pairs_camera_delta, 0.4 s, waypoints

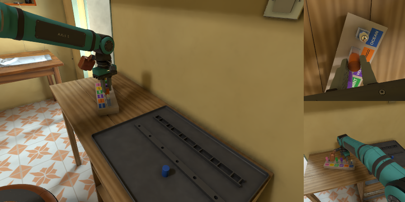R -231 -61 872, -5 86 51, -62 37 -69, 23. Camera 1278, 5 -86 -51

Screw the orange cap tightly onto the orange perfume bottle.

position x=+0 y=+1 z=+1 rotation rx=-2.5 ry=+51.5 rz=+30.4 grip=-6
